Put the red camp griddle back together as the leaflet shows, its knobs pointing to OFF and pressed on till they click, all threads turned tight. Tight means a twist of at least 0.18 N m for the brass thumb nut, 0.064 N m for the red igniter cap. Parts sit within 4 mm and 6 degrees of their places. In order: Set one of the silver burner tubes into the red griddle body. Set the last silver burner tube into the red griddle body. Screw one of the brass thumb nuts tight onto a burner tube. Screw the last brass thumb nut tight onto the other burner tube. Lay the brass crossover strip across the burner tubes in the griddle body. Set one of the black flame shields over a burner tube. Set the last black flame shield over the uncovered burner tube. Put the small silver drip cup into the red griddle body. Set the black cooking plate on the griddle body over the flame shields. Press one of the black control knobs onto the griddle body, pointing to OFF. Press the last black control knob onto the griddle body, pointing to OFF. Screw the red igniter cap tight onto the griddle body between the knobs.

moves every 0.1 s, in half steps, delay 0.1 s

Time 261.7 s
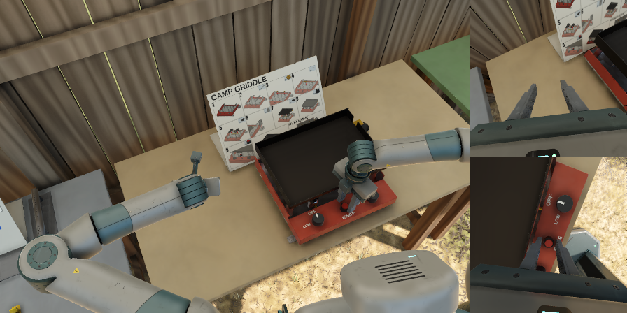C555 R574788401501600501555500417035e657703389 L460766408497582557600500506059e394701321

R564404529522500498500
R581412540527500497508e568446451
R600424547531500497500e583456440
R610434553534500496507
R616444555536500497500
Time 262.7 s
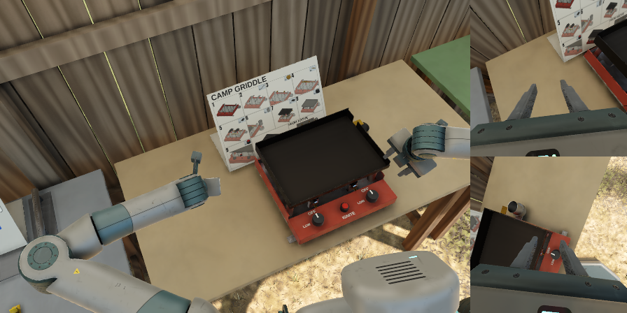C555 R612761421504591541555533423056e691693362 L461766408497582557600500506059e394701321

R569490531516500498500
R548496521510500497500
R526500510
hold
hold
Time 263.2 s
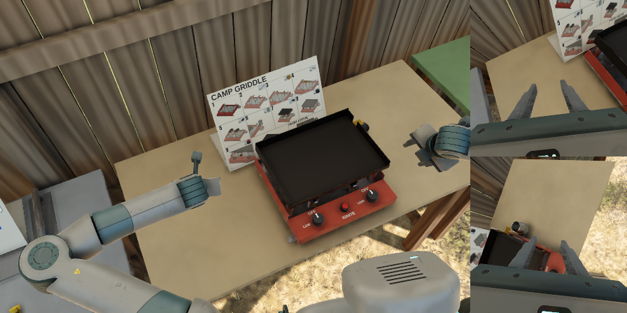C555 R624759427505587549556539427060e697696356 L461766408496582557600500506059e394701321

hold
hold
hold
hold
hold
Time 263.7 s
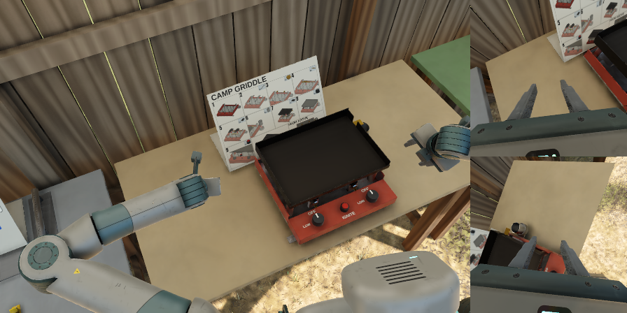C555 R624759427505587549556539427060e697696356 L461766408496582557600500506059e394701321

hold
hold
hold
